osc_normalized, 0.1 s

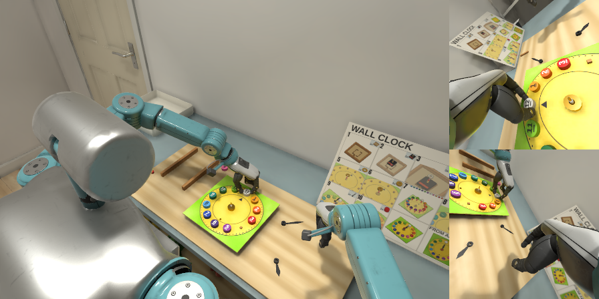R 479 -303 148, 0 1 -100, 83 57 0, 19, tips 15 23 125, 15 71 125, 6 44 74. L 560 -11 55, 0 -1 -100, -55 84 -1, 11, tips 16 -27 124, 16 -62 125, 6 -45 63. Base. Camera -8 -421 801, 58 52 -62, 64 -77 -4

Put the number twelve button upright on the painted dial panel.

[0.000, 0.000, 0.000, 0.000, 0.000, 0.000, 0.61, 0.000, 0.000, 0.000, 0.000, 0.000, 0.000, 0.000, 0.000, 0.000, 0.000, 0.000, 0.000, 0.000, 0.000, 0.000, 1.00, -0.004, 0.033, 0.011, -0.006, -0.033, 0.012, 0.000, 0.000, 0.000, 0.000, 0.000, 0.000]
